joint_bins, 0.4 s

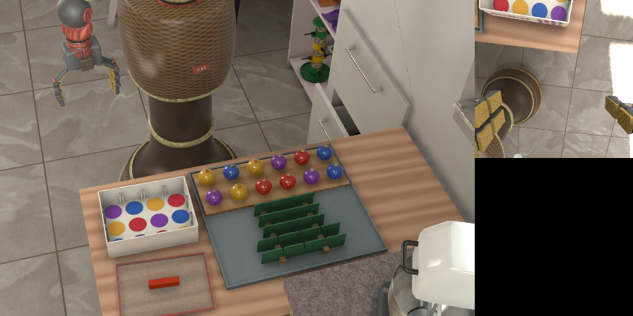R joints 51 14 27 103 0 36 -51, 355 -396 292, 0 0 -100, 0 -100 0, 132. Torso joints 329. Base. Camera 1773 -677 1557, -61 32 -73, 43 90 3

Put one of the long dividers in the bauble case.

129 125 128 131 129 127 127 255 128 169 102 128
